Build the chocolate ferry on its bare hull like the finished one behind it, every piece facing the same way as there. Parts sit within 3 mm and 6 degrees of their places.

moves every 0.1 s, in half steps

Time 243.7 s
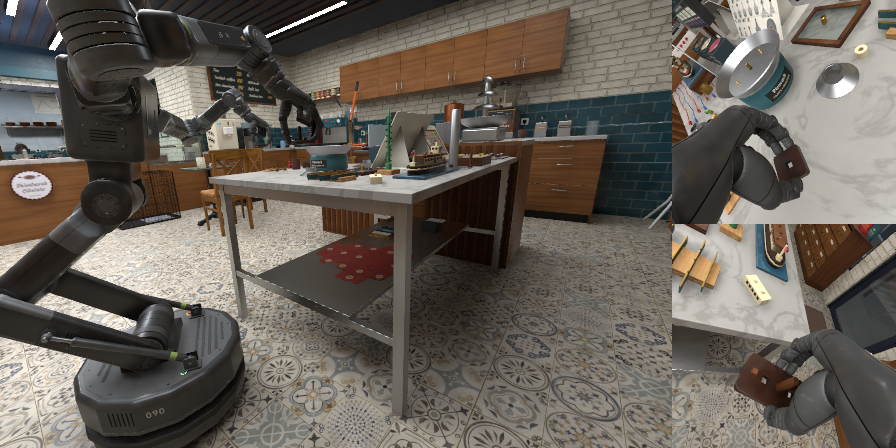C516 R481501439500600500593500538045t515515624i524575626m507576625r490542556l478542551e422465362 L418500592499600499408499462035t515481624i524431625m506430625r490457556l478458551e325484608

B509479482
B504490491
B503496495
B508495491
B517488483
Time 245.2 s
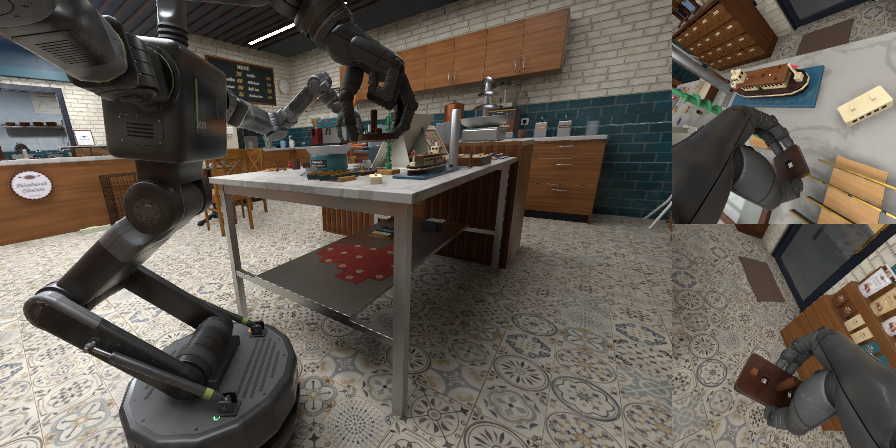C516 R519501357500600500600500499045t515515624i524575626m507576625r490542556l478542551e435465309 L520501522499600499400499500035t515481624i524431625m506430625r490457556l478458551e435484573

B548463450
B542467456
B537471461
B530477469
B523484477
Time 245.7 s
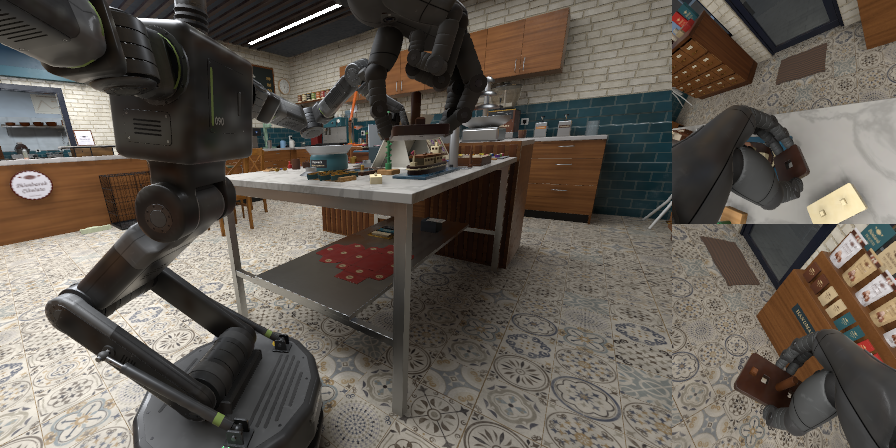C516 R525501324500600500599500485045t516515624i524575626m506576625r490542556l478542551e434465287 L549501487499600499401499514035t515481624i524431625m506430625r490457556l478458551e476484548

B513491486
B505496495
L496498507499500499500
L497498503
hold
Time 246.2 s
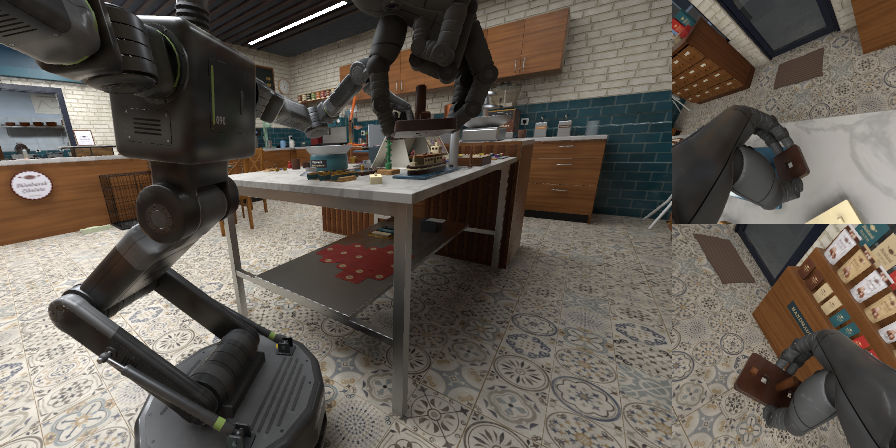C516 R524500321500600500599500484045t516515624i524575626m506576625r490542556l478542551e434465284 L551500484499600499401499516035t515481624i524431625m506430625r490457556l478458551e482484544

hold
Rt499512498m500495499
hold
Lt500488498i499506499m500505499
hold
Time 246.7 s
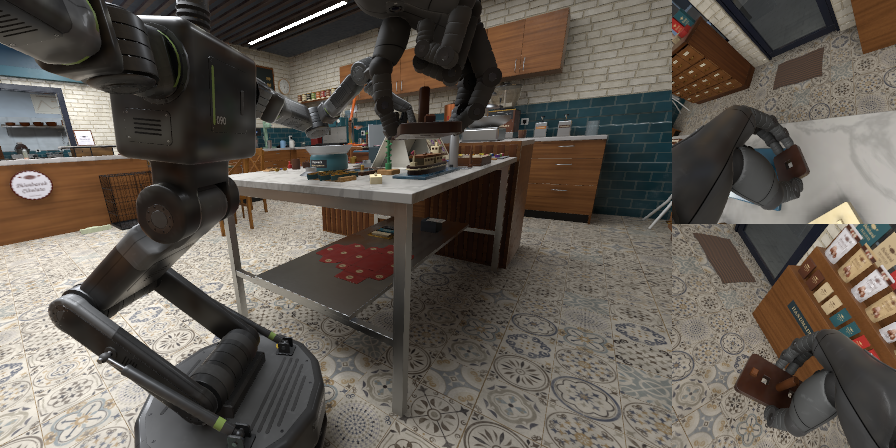C516 R525500321500600500599500484045t514515624i524575626m506576625r490542556l478542551e434465284 L552501484499600499401499516035t515481624i524430625m506430625r490457556l478458551e482484544

hold
hold
B502504500
B508515499
B514525498
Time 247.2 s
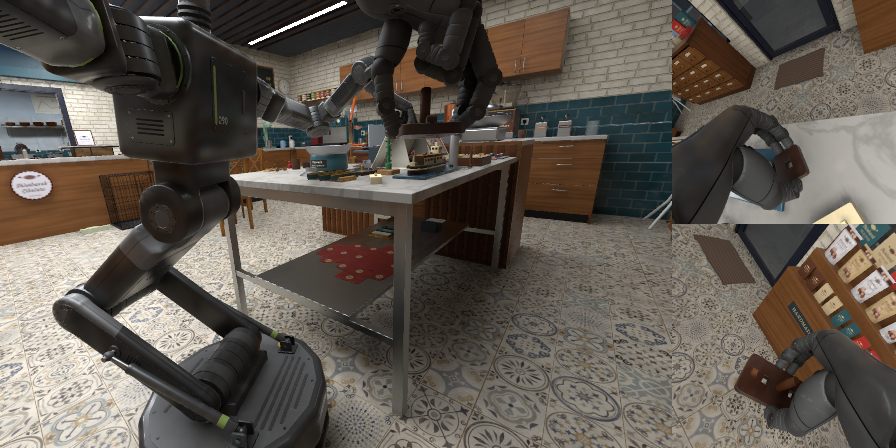C516 R526500322500600500599500483045t514515624i524575626m506576625r490542556l478542551e436465286 L554500486500600500401500516035t514481624i524430625m506430625r490457556l478458551e484484546

Rt502512499m500494499 B516528498
B511519499
hold
hold
hold
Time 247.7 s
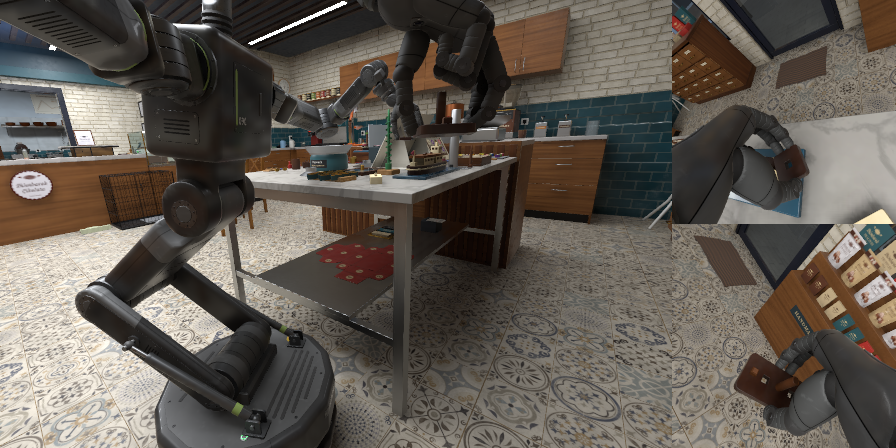C516 R531500329500600500599500483045t515515624i524575626m506576625r490542556l478542551e440465293 L559500492499600499401499516035t514481624i524430625m506430625r490457556l478458551e490484553

hold
hold
hold
hold
hold
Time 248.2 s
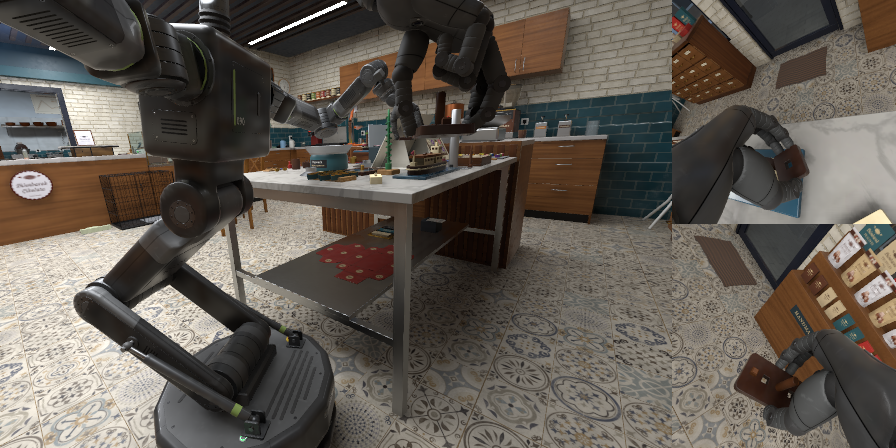C516 R532500329500600500599500483045t515515624i524575626m506576625r490542556l478542551e441465292 L560501492499600499401499516035t514481624i524430625m506430625r490457556l478458551e490484552

hold
hold
hold
L507496513500494500500
L520494528500486500500
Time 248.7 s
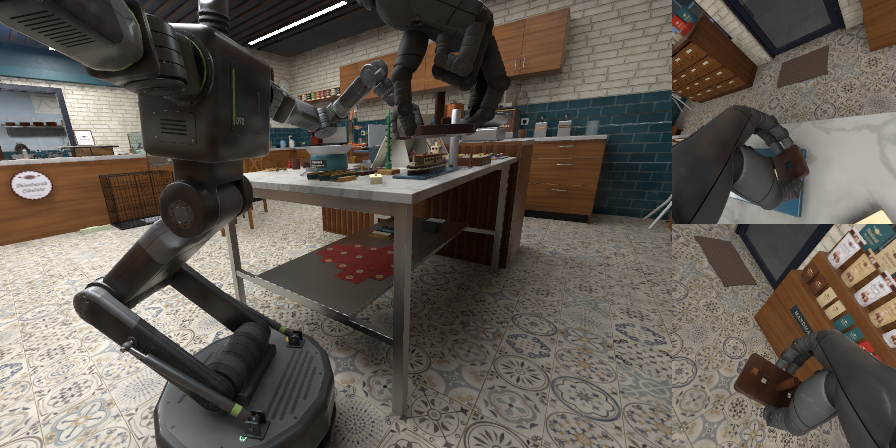C516 R532500329500600500599500483045t515515624i524575626m506576625r490542556l478542551e441465292 L561500494499600499401499514035t514481624i524430625m506430625r490457556l478458551e490484553

L540492550500474500500
L556490571501464499500
L571488588501456499500
L579486599501450499500
L581488604501446499500
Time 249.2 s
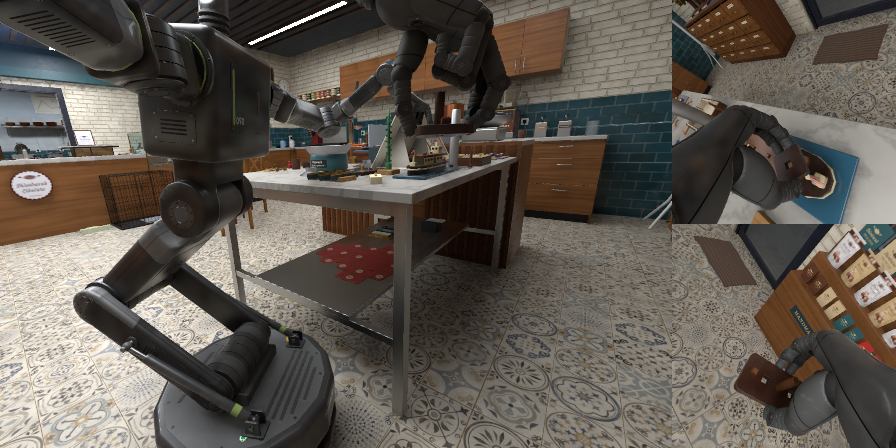C516 R532500329500600500599500483045t515515624i524575626m506576625r490542556l478542551e441465292 L576498514499600499402499479035t514481624i524430625m506430625r490457556l478458551e493484550

Rt500513498i500494499 L582488605501446499500
L582486605501446499500
L584484603501446499500t502488499i499506499m500506498
L582486602501446499500
L578490598503450500500
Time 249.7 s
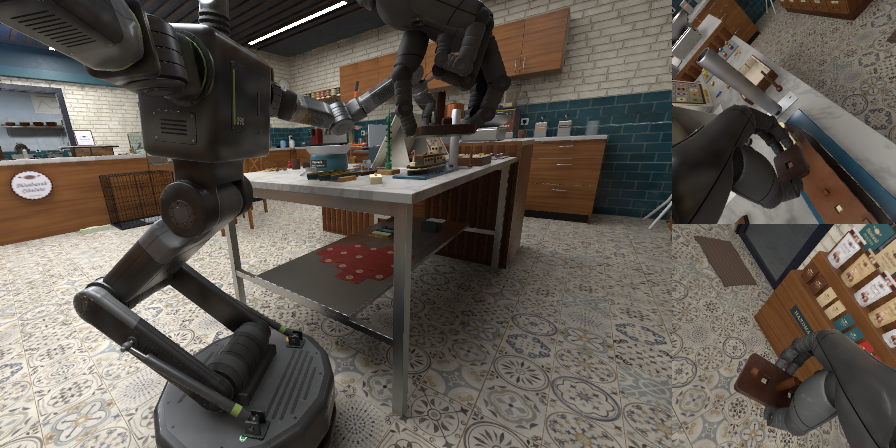C516 R532500329500600500599500483045t515515624i524575626m506576625r490542556l478542551e441465292 L597496540499600498422498438035t515481625i524430625m506430625r490457556l478458551e506482541

L565504583504456499500
L550518563503464497500
L527528535503478497500
L510528515
L500518503
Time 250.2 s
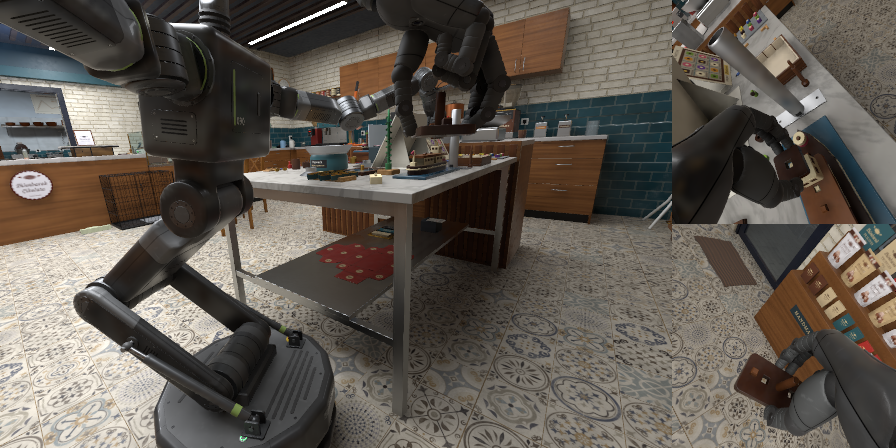C516 R532500329500600500599500483045t515515624i524575626m506576625r490542556l478542551e441465292 L605502551499600499436499423035t515481625i524430625m506430625r490457556l478458551e514478532

L499504501
hold
hold
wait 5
L496500499t500488497
L494504500
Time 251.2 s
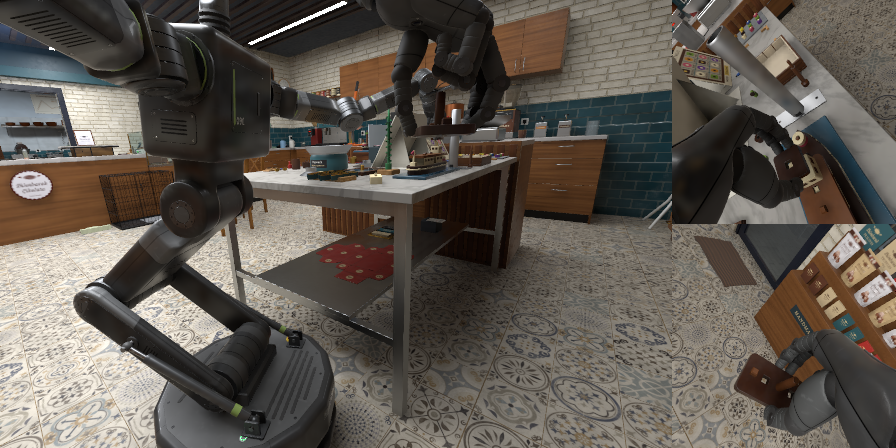C516 R532500329500600500599500483045t515515624i524575626m506576625r490542556l478542551e441465292 L605502551500600500436500423035t515481625i524430625m506430625r490457556l478458551e514479532

L494508500500502503500
L496508501e497498503
L499508499e497498503
L497506500
L497506500
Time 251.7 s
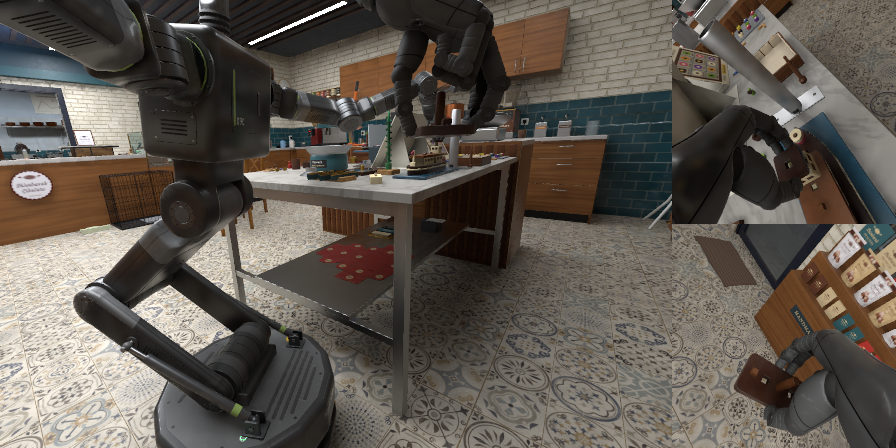C516 R532500329500600500599500483045t515515624i524575626m506576625r490542556l478542551e441465292 L605505551499600500436499424035t515481624i524430625m506430625r490457556l478458551e513479533

L497508500
Rt502512499 L497508500
L497508500
L497506500
L497506500
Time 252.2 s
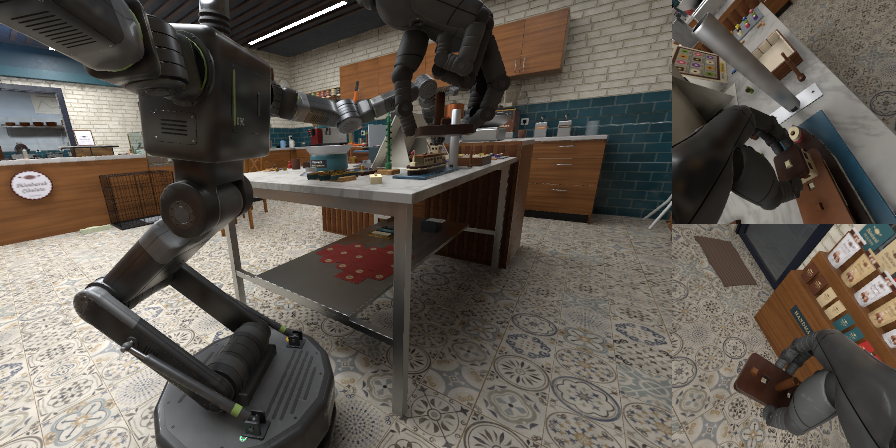C516 R532500329500600500599500483045t516515625i524575626m506576625r490542556l478542551e441465292 L605507551499600500436499424035t515481624i524430625m506430625r490457556l478458551e513481533

L497506500
L497504500
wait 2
Lt500493499i500503499m500503499
Lt500499500i500501500m500501500
L500496500t500501500i500499500m500499500
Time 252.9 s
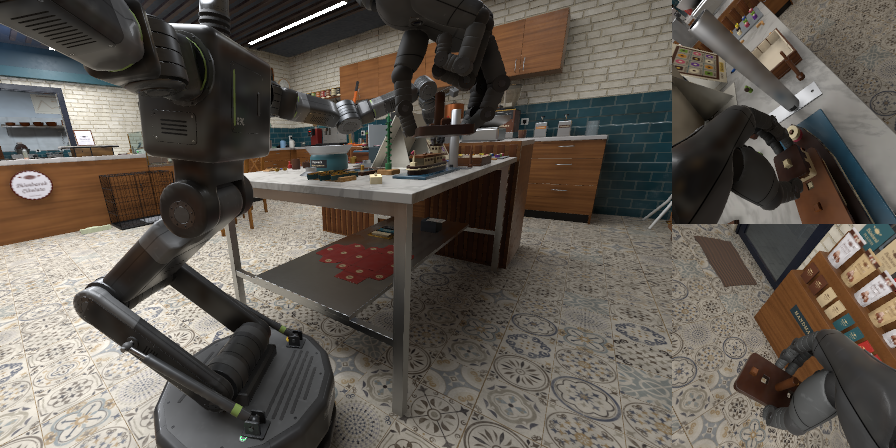C516 R532500329500600500599500483045t516515625i524575626m506576625r490542556l478542551e441465292 L605508551499600500436499423037t515482624i524430625m507429625r490457556l478458551e513481533

Lt500501500i500498500m500498500
Rt500513498 L497488500t500502500i500498500m500498500
L496476499t500502500i500497500m500497500
L494456497499506499500t500504500i500494500m500494500r500501502l500501501
L491442489499514499500t500502500r500502506l500502505
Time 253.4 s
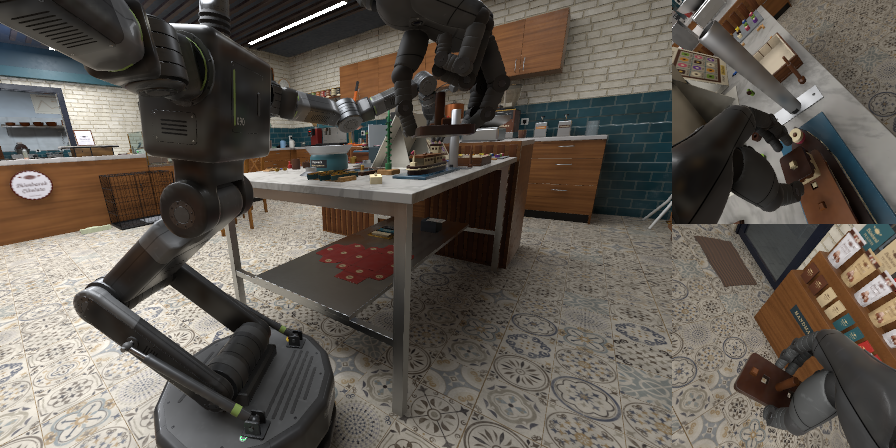C516 R532500329500600500599500483045t515515624i524575626m506576625r490542556l478542551e441465292 L604503551499600499434499425046t515485624i524424625m507424625r490458557l478459551e513480533

L470436462500528500500r500501504l500501504
L445444433501540499500t500499500r500503504l501501506
L424464409501548499500r500501505
L415484398500550500500l501501504e446518553
L414498391499550501500r500499503l500500502e448514545
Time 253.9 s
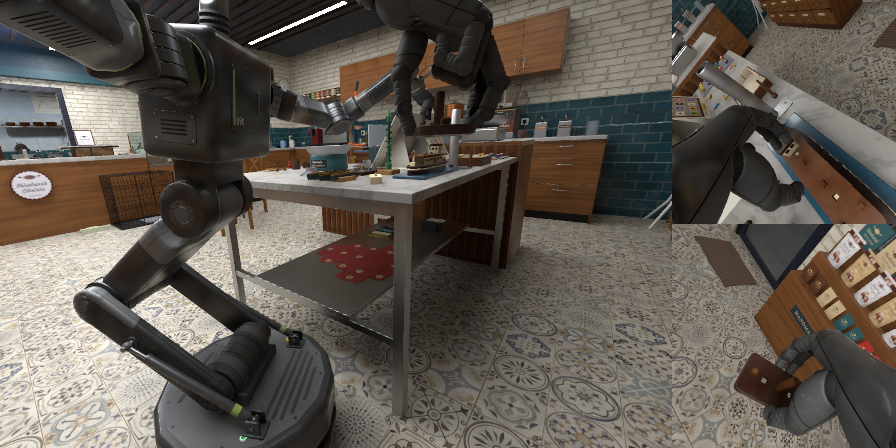C516 R532500329500600500599500483045t515515624i524575626m506576625r490542556l478542551e441465292 L590493531500600501412501453048t515485624i524422625m507422625r490460565l479461559e504481543

L412502390499552501500r500500502l500500501e455510537
L412502390499552501500e464506529
L414504391499552501500
L415502392499550501500
L418504398497548503500
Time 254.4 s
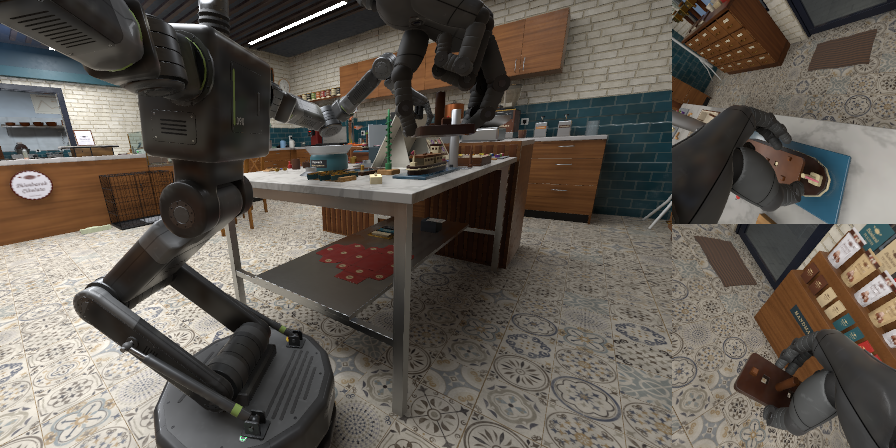C516 R532500329500600500599500483045t515515624i524575626m506576625r490542556l478542551e441465292 L570494504501600501400501495048t515485624i524422625m507422625r490460566l479461559e494483550

L428512411497544503500
L442522430499536501500
L465528458497524500500
L481528479497512500500
L494518494
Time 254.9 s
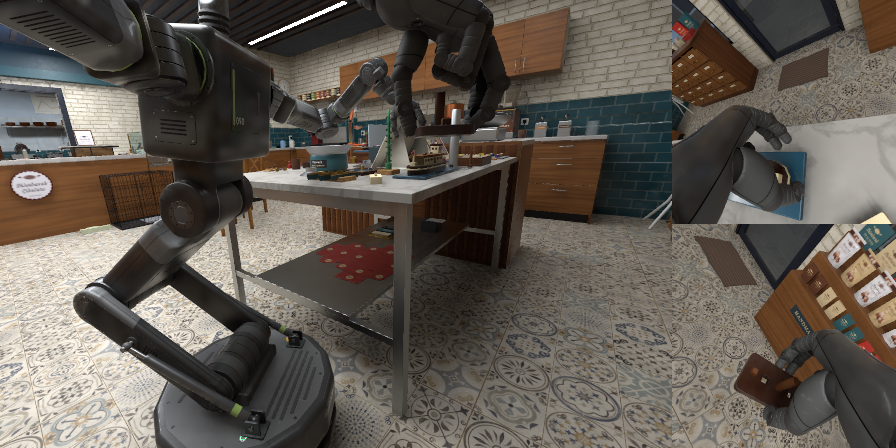C516 R532500329500600500599500483045t515515624i524575626m506576625r490542556l478542551e441465292 L560500491501600500401501517048t515485624i524422625m507422625r490460566l479461559e491485552

hold
hold
hold
L497498500
B496503504
B488509512
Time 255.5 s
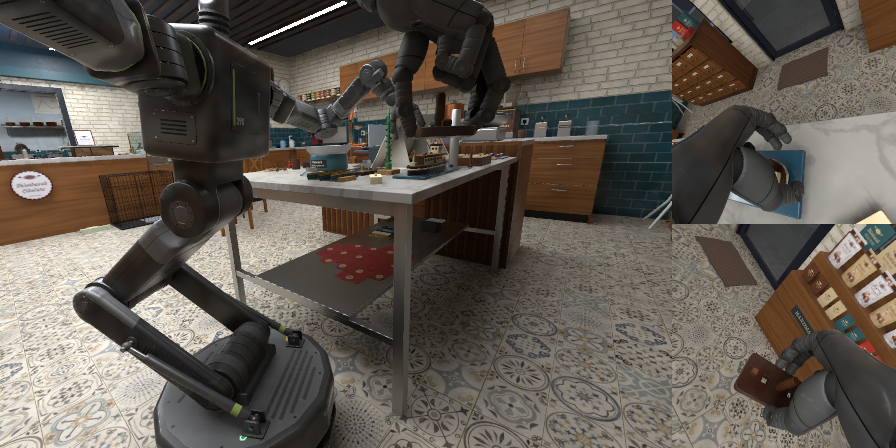C516 R532501330500600500599500484045t515515624i524575626m506576625r490542556l478542551e441465293 L559501493500600500401500516048t515485624i524422625m507422625r490460566l479461559e490485552

B479515522
B470521530
B463526538
B456531545
B451534549
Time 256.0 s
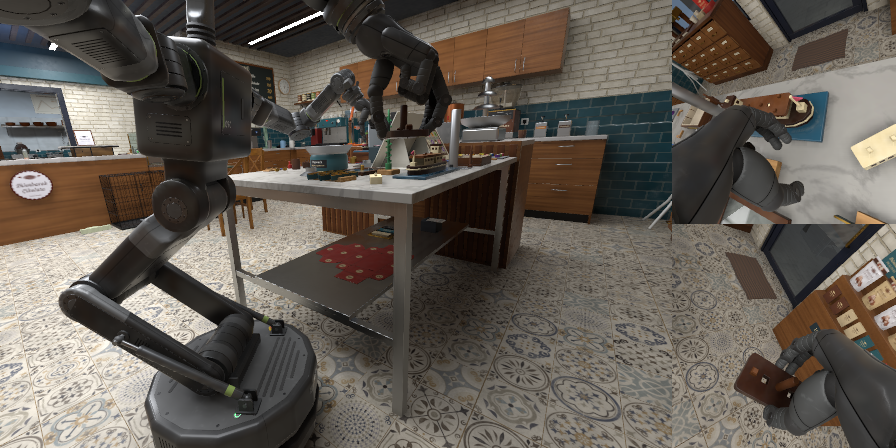C516 R527500361500600500600500497045t515515624i524575626m506576625r490542556l478542551e442465309 L533500525500600500400500503048t515485624i524422625m507422625r490460566l479461559e461485573

B446537554
B444538556
B442539559
B442539558
B444537556
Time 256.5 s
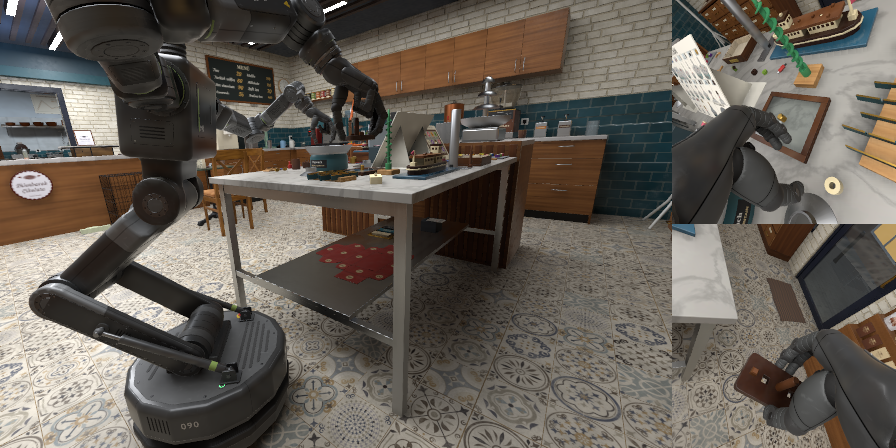C516 R512500407500600499598500518045t515515624i524575626m506576625r490542556l478542551e440465338 L484500569501600500402501482048t515485624i524422625m507422625r490460566l479461559e404485600

B447536553
B452533549
B459529542
B465524536
L504498496 B473519528
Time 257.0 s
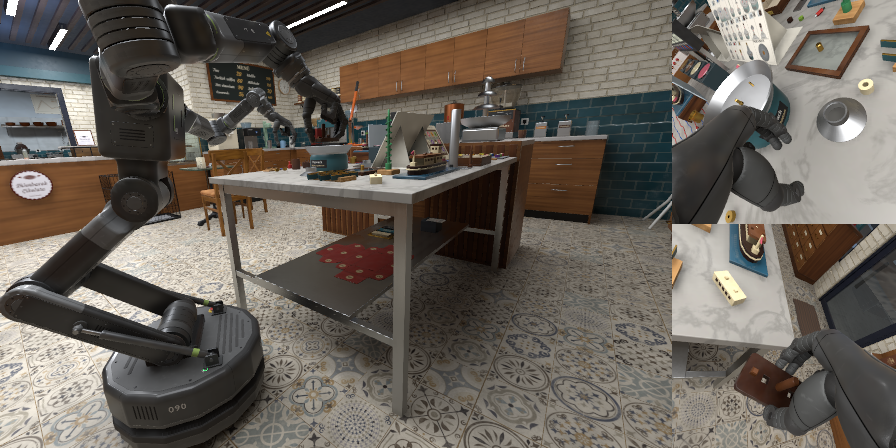C516 R494500439500600499594500533045t515515624i524575626m506576625r490542556l478542551e434465361 L440500595501600500406501467048t515485624i524422625m507422625r490460566l479461559e354485613

B481513520
B490508510
B496505505
B499509507
B498518515
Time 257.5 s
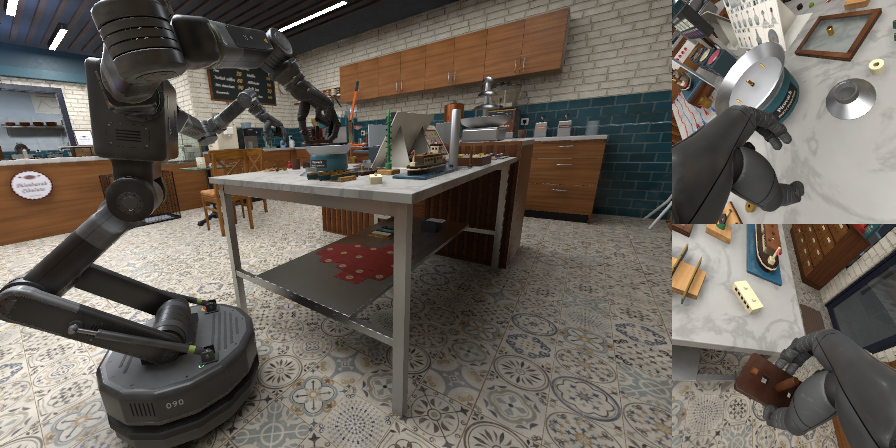C516 R491501447500600500593500537045t515515624i524575626m506576625r490542556l478542551e432465368 L431500600500600500407500463048t515485624i524422625m507422625r490460566l479461559e341485616

B495530524
B492539533
B491548540
B490554545
B488560549
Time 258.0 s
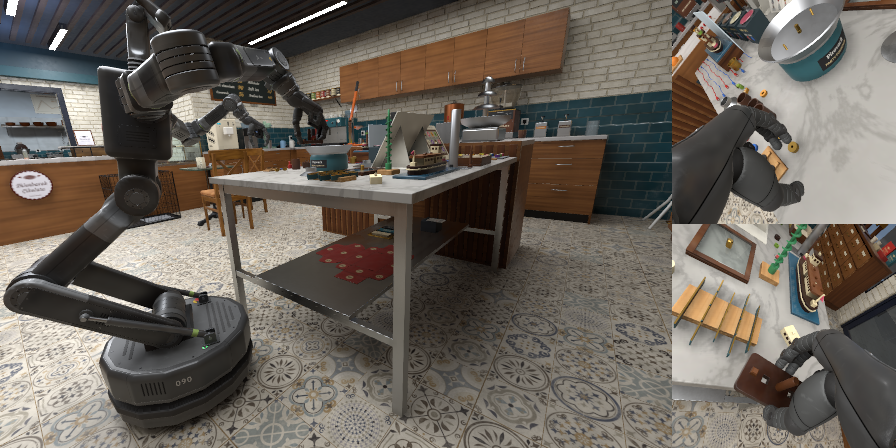C516 R480500488500600500587500549045t515515624i524575626m506576625r490542556l478542551e434465398 L400500631500600500413500451048t515485624i524422625m507422625r490460566l479461559e312485632

B487563552
B487566555
B486567556
B486565555
B487563553
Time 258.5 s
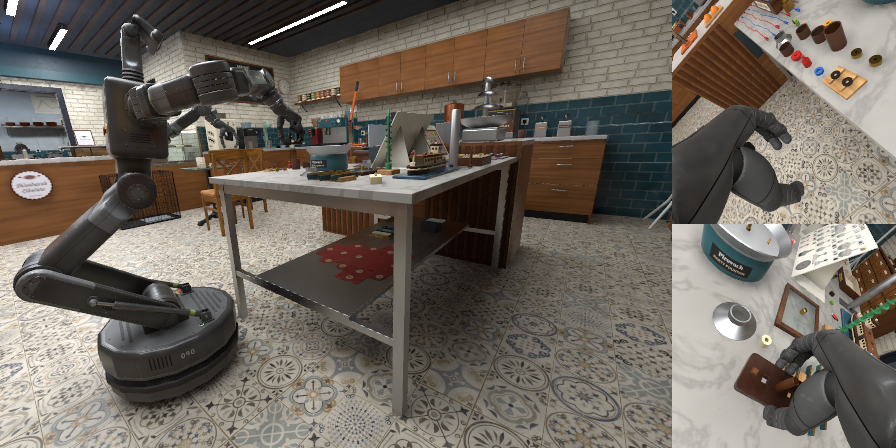C516 R455500543500600499575500566045t515515624i524575626m506576625r490542556l478542551e428465444 L347501667500600500425500434048t515485624i524422625m507422625r490460566l479461559e262485650

B488560551
B489555546
B491548540
B493540534
B495530525
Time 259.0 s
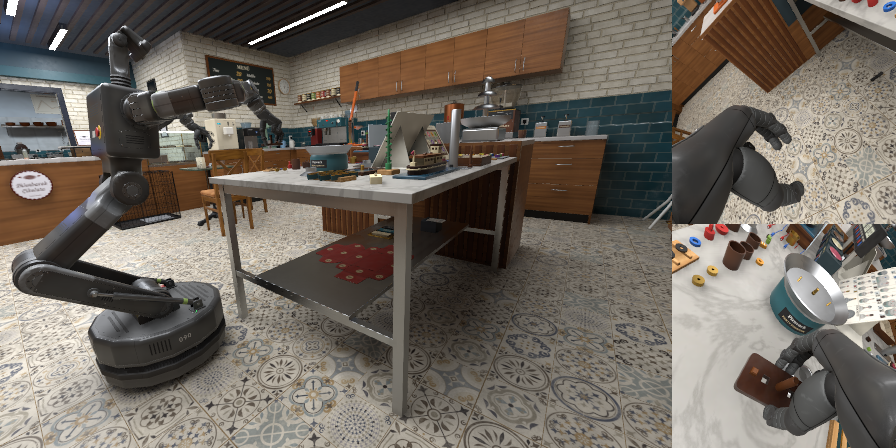C516 R429500580501600499565500576045t515515624i524575626m506576625r490542556l478542551e416465481 L304501687501600500435500424048t515485624i524422625m507422625r490460566l479461559e220485657

B496521517
B498511509
B500504501
B500503493
B500507486
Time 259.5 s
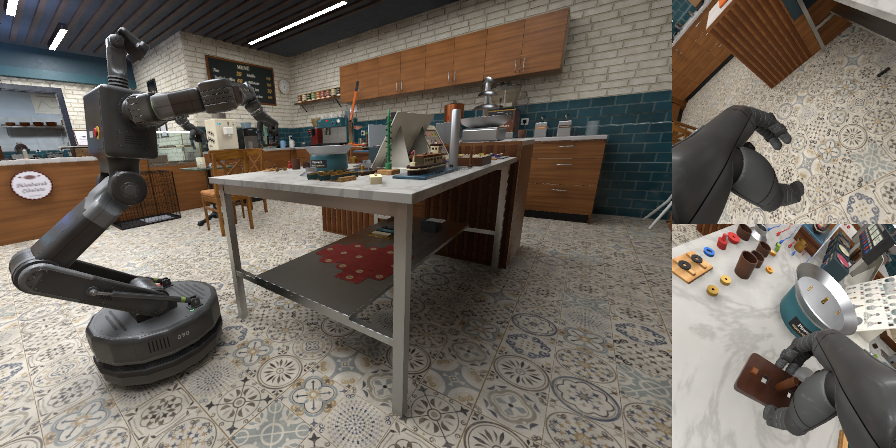C516 R426501583500600500564500577045t515515624i524575626m506576625r490542556l478542551e412465487 L299500689500600500436500423048t515485624i524422625m507422625r490460566l479461559e212485659

B500512479
B500517473
B500521466
B500524459
B500527453
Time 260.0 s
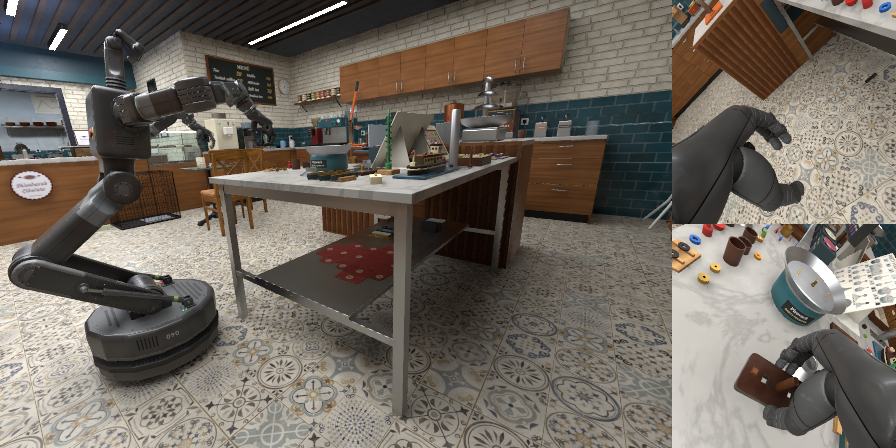C516 R421500573500600500573500569045t515515624i524575626m506576625r490542556l478542551e399465480 L309500693500600500427500431048t515485624i524422625m507422625r490460566l479461559e218485672

B500530448
B501534443
B501537437
B501540432
B501542427
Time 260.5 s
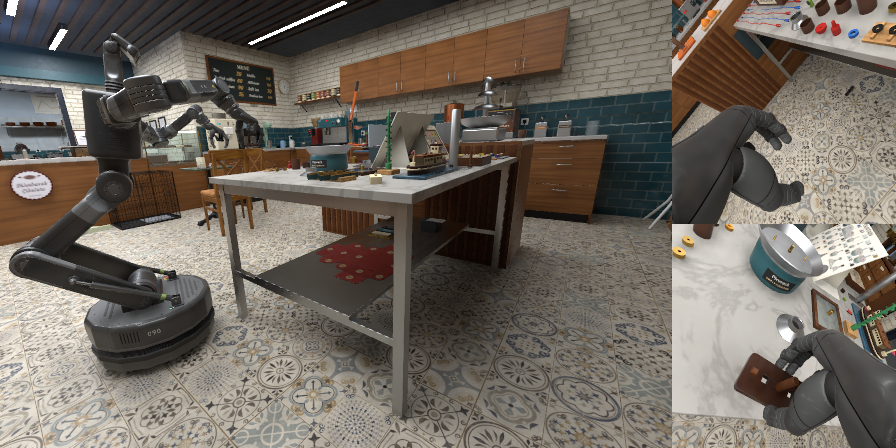C516 R411500555500600500586500551045t515515624i524575626m506576625r490542556l478542551e369465469 L328500697500600500414500449048t515485624i524422625m507422625r490460566l479461559e234485696

B502544424
B502545421
B502548418
B502549416
B502549416
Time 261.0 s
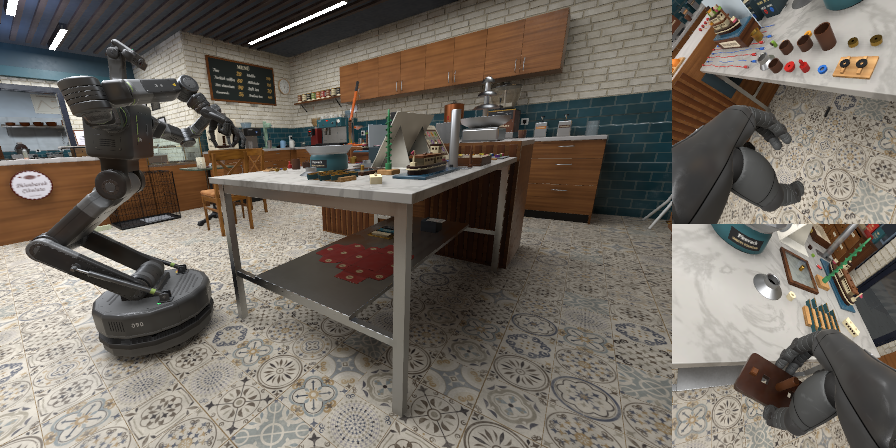C516 R391500536500600500597500523045t515515624i524575626m506576625r490542556l478542551e327465466 L354500696500600500403500477048t515485624i524422625m507422625r490460566l479461559e263485722

B503550413
B503551413
B502551412
B502550414
B502549415
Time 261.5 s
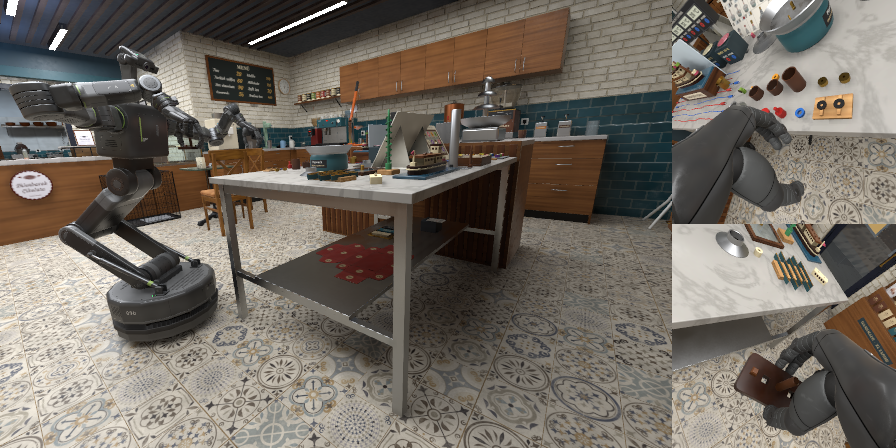C516 R365500522500600500600500491045t515515624i524575626m506576625r490542556l478542551e282465476 L380500686500600500400500509048t515485624i524422625m507422625r490460566l479461559e303485739

B502548417
B502547419
B502546420
B502544425
B502542429
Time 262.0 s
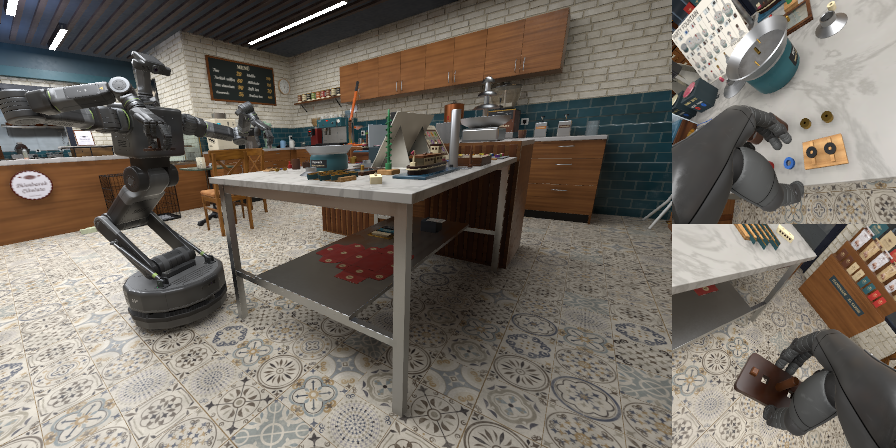C516 R339500518500600500593500463045t515515624i524575626m506576625r490542556l478542551e245465498 L400500670500600500407500537048t515485624i524422625m507422625r490460566l479461559e342485744

B501539432
B501536437
B500533443
B500530448
B500527454
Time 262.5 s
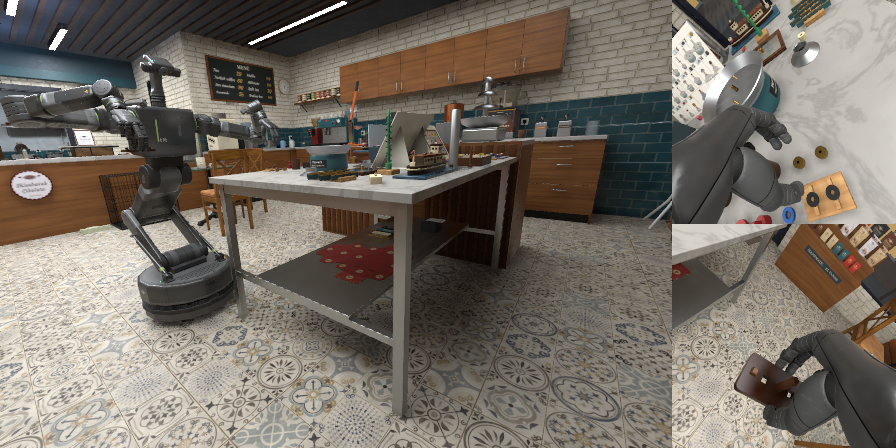C516 R319500519500600500583500444045t515515624i524575626m506576625r490542556l478542551e223465521 L412500655500600500417500556048t515485624i524422625m507422625r490460566l479461559e372485739

B501523460
B500520466
B500515473
B500511481
B500507488
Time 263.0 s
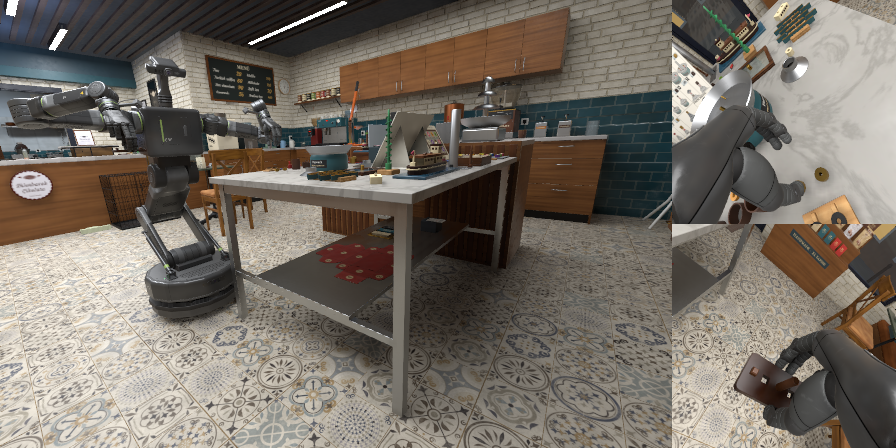C516 R310500521500600500576500436045t515515624i524575626m506576625r490542556l478542551e213465535 L416501647500600500424500564048t515485624i524422625m507422625r490460566l479461559e387485734

B500504494
hold
hold
L504500507500494500500t500498500i500501500m500502500
L514502517500486500500t500495500i500505500m500505500
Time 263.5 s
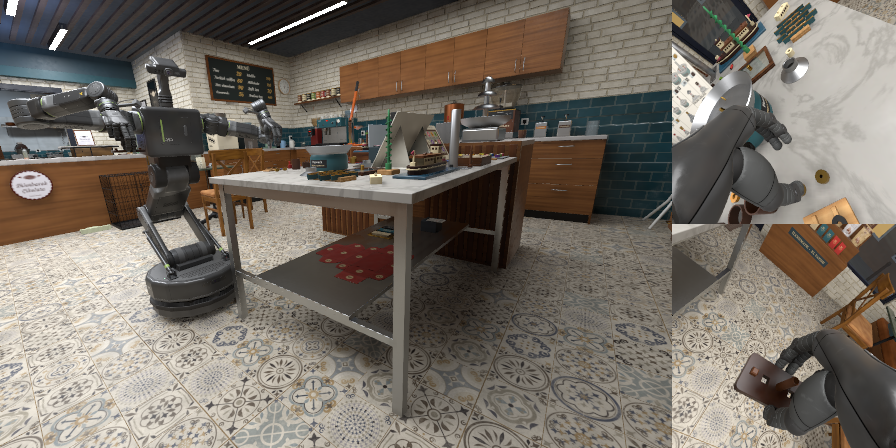C516 R310500521500600500576500435045t515515624i524575626m506576625r490542556l478542551e213465536 L417501647500600500422500563046t515484624i524423625m507423625r490460566l479461559e388485734

L529508534500472500500
L542512546500462500500t500495500i500505500m500505500
L555516559500450500500t500496500i500504500m500504500
L560518564500444500500t501500500i499500500m499500500
L563520567500440500500t501495499i499502500m500502499r500500499l500500499
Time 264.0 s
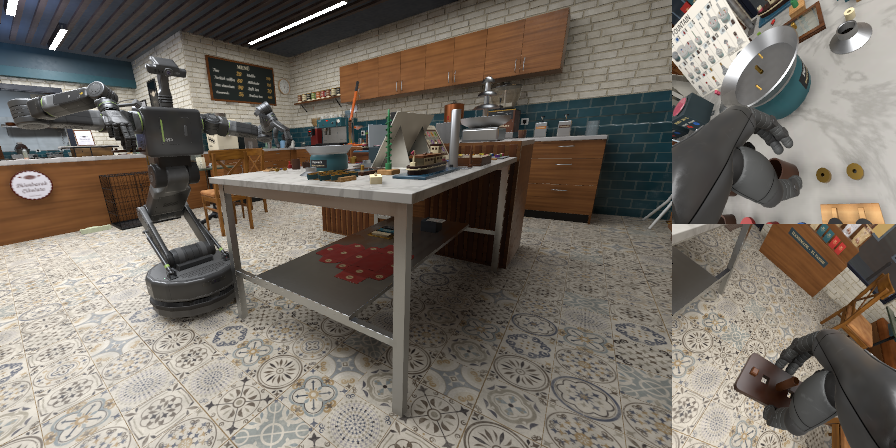C516 R310500521500600500576500435045t515515624i524575626m506576625r490542556l478542551e213465536 L429505660500600499404500529035t515478624i523428625m506428625r490460566l479461559e386484739

L565520568501440499500t500498500i500501500m500501500r500499500l501500500
L565520568501440499500t500498500
L565520568501440499500t500494499i500503499m500503499r500500498l500500499
L565520568500440500500t500499500i500501500m500501500r499500500l500500501
L565518566500442500500t500501500r500500501l500500501
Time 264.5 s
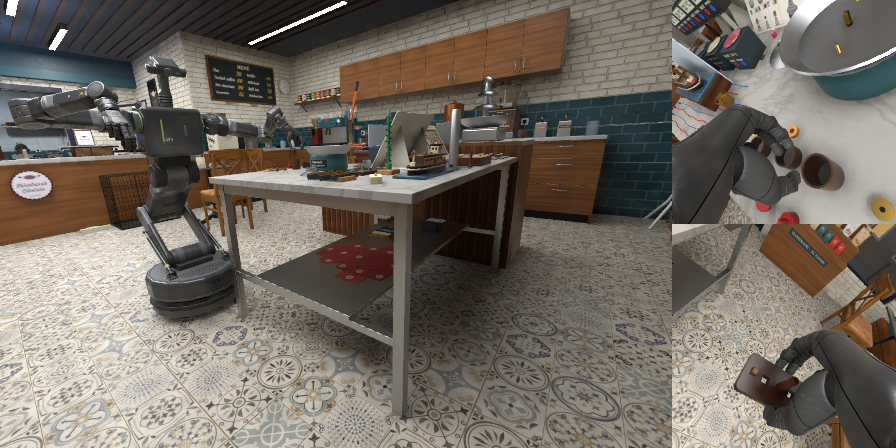C516 R310500521500600500576500435045t515515624i524575626m506576625r490542556l478542551e213465536 L445510677500600500403500478027t515473624i523431625m506431625r490460565l479461559e385484739

L565518566500442500500m500499501l500500501
L565518568501440499500
L563520567501440499500
L563520567501440499500e516506466
L563520567501440499500
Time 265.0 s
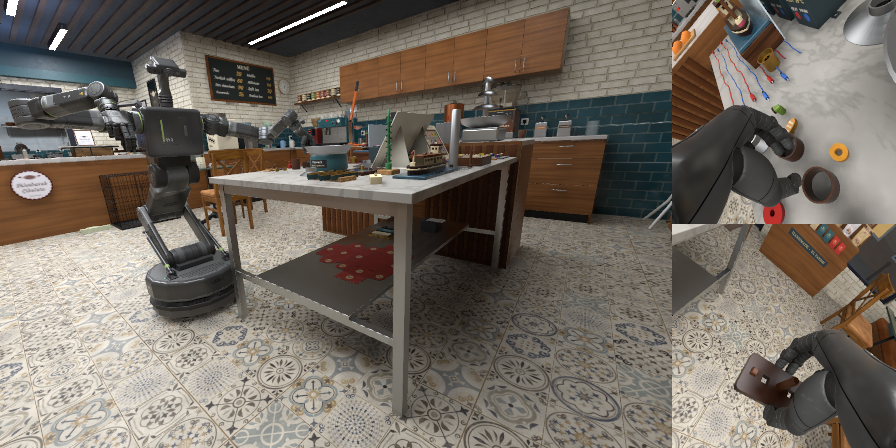C516 R310500521500600500576500435045t515515624i524575626m506576625r490542556l478542551e213465536 L462516695500600500427500432030t515475624i524431625m506430625r490460566l479461560e388487733

L565518568501442499500
L563518564500444500500
L559520560500446500500
L547528549501452499500
L532532536501462499500
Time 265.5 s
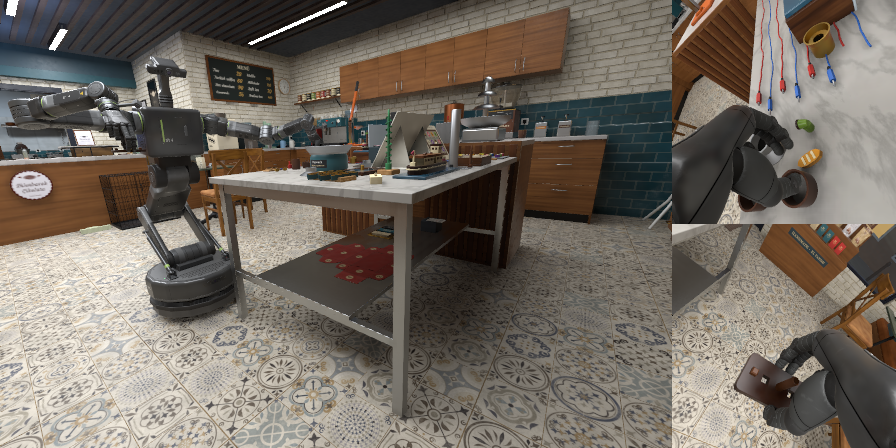C516 R310500521500600500576500435045t515515624i524575626m506576625r490542556l478542551e213465536 L475522709499600500464500407030t515475624i524431625m506430625r490460566l479461560e394487718

L517530520500476497500
L507524510500488497500
L501514501
L499504501
hold
hold
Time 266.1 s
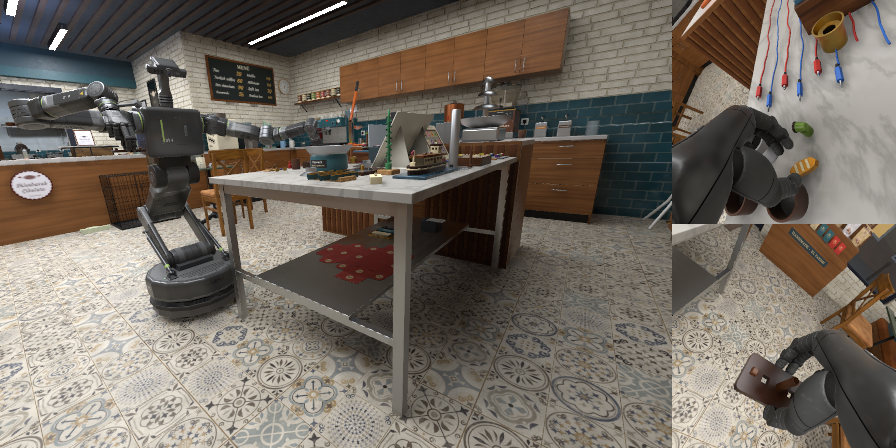C516 R310500521500600500576500435045t515515624i524575626m506576625r490542556l478542551e213465536 L477527711500600500472500404030t515475624i524431625m506430625r490460566l479461560e395487713

L500506497500498500500
L501516493501496501500
L501526493
L500528494
L499524501
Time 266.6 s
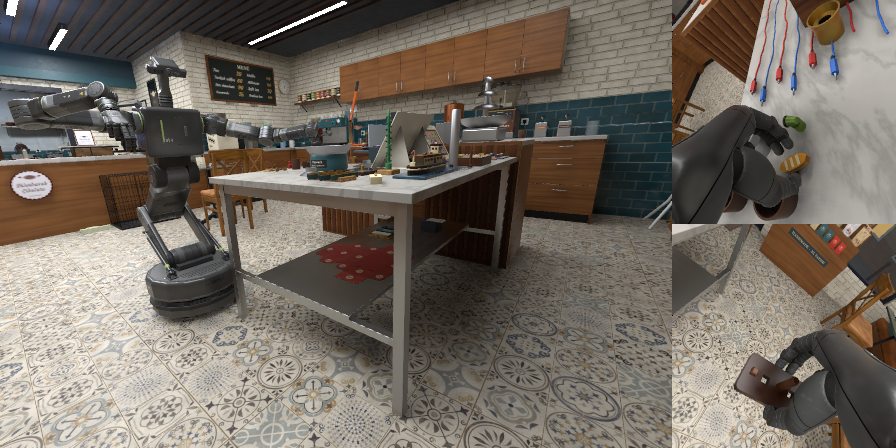C516 R310500521500600500576500435045t515515624i524575626m506576625r490542556l478542551e213465536 L478532710499600501473500404030t515475624i524431625m506430625r490460566l479461560e395489710

L499516501
L499508501
hold
hold
L497496500
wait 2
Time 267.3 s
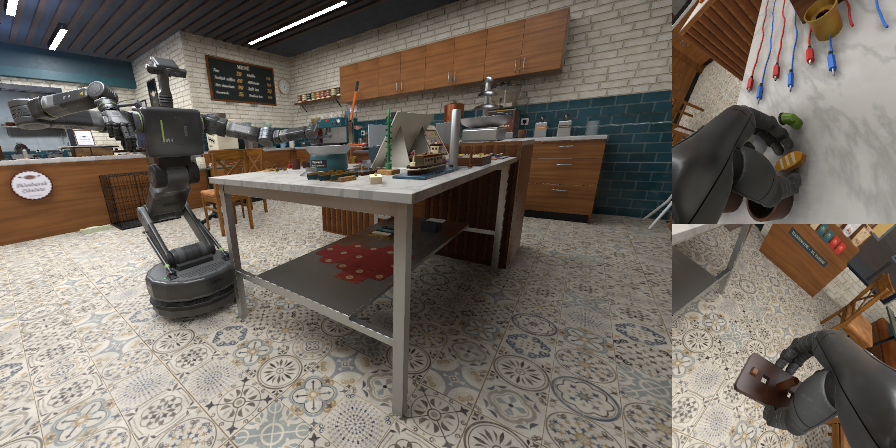C516 R310500521500600500576500435045t515515624i524575626m506576625r490542556l478542551e213465536 L478534710500600501473500404030t515475624i524431625m506430625r490460566l479461560e395490710

Lt500496500i500504500m500505500
hold
Lt500496500i500504500m500505500
Lt500497500i500504500m500505500
Lt500497500i500504500m500505500
